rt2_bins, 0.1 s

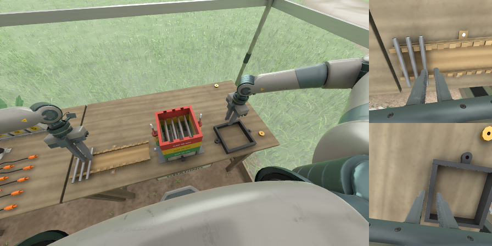R 478 -385 57, 0 -1 -100, -100 -5 0, 28. L 434 391 71, -34 -2 -94, 7 -100 -1, 19. Base. Camera 124 -17 660, 55 -14 -82, -25 -97 0

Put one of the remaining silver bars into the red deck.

0 128 128 128 128 128 128 200 128 127 122 128 128 128 217 128 128 128
